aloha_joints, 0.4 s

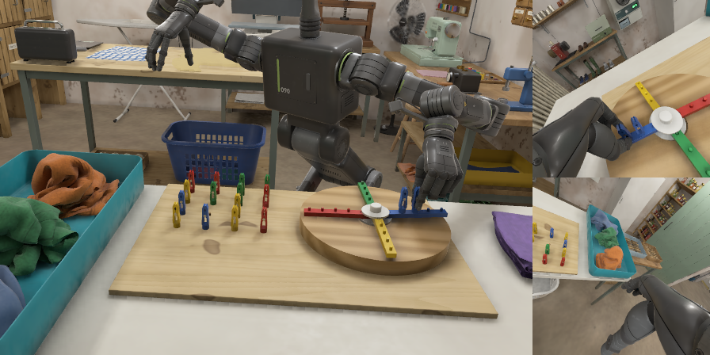R joints 135 53 -90 121 -90 90 -112, 436 -185 274, 0 0 -100, 100 0 0, 96, tips 15 -12 123, 21 106 124, 4 106 125, -13 107 122, -28 104 102. L joints 139 109 -117 118 60 -73 54, 400 533 89, 15 -11 -98, -78 -62 -5, 4, tips 17 -30 125, 16 -54 126, 6 -45 62, -10 -43 56, -22 -42 51. Torso joints 189. Base. Camera 1253 773 510, -72 -55 -42, -62 78 4
[2.423, 1.910, -2.044, 2.067, 1.039, -1.266, 0.934, 0.05, 0.017, -0.030, 0.125, 0.016, -0.054, 0.126, 0.006, -0.045, 0.062, -0.010, -0.043, 0.056, -0.022, -0.042, 0.051, 2.364, 0.927, -1.564, 2.106, -1.575, 1.574, -1.962, 1.00, 0.015, -0.012, 0.123, 0.021, 0.106, 0.124, 0.004, 0.106, 0.125, -0.013, 0.107, 0.122, -0.028, 0.104, 0.102, 0.189, 0.000, 0.000, 0.000]

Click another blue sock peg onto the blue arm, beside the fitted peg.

[2.446, 1.758, -2.003, 2.069, 1.094, -1.356, 1.049, 0.28, 0.015, -0.019, 0.124, 0.015, -0.073, 0.125, 0.007, -0.043, 0.072, -0.010, -0.040, 0.062, -0.021, -0.039, 0.056, 2.364, 0.927, -1.564, 2.105, -1.575, 1.573, -1.962, 1.00, 0.015, -0.012, 0.123, 0.021, 0.106, 0.124, 0.004, 0.106, 0.125, -0.013, 0.107, 0.122, -0.028, 0.104, 0.102, 0.188, 0.000, 0.000, 0.000]
